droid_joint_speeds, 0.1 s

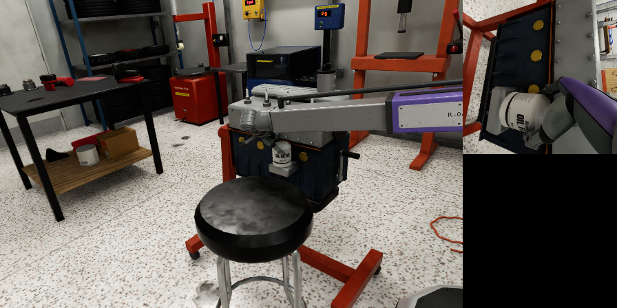R joints 51 82 324 -51 -93 48, 397 -686 792, -60 23 -77, -36 -93 0, 73, tips 15 3 123, 25 91 123, 6 91 123, -8 28 65, -17 31 57. Torso joints 569. Camera 941 360 1300, -28 -87 -40, -94 34 -9

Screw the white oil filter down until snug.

[-0.03, -0.02, -0.083, -0.08, 0.38, -0.26, 0.20, 0.001, -0.030, -0.002, -0.005, 0.017, -0.001, 0.000, 0.019, -0.001, 0.000, 0.000, 0.000, 0.000, 0.000, 0.000, 0.000]
